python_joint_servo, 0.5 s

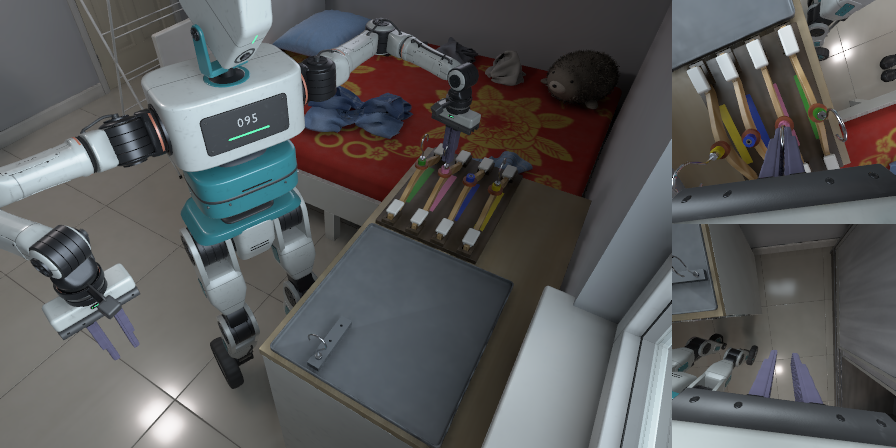R joints 116 77 -107 108 -82 96 -159, 398 -404 1028, 0 0 -100, 17 -99 0, 26. L joints 91 117 -94 110 88 -86 95, 224 580 936, 0 0 -100, -98 -19 0, 4. Torso joints 392. Base. Camera 988 -308 1772, -60 38 -70, 55 84 -2
right.servo_j([2.030, 1.344, -1.868, 1.886, -1.425, 1.684, -2.778])
right.gripper.move(0.026)
left.servo_j([1.580, 2.036, -1.648, 1.925, 1.542, -1.507, 1.656])
left.gripper.move(0.004)
torso.move(0.392)
base.move(0.000, 0.000, 0.000)

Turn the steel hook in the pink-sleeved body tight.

right.servo_j([2.027, 1.344, -1.870, 1.887, -1.428, 1.679, -2.777])
left.servo_j([1.592, 2.037, -1.665, 1.924, 1.536, -1.501, 0.649])
left.gripper.move(0.000)
torso.move(0.394)
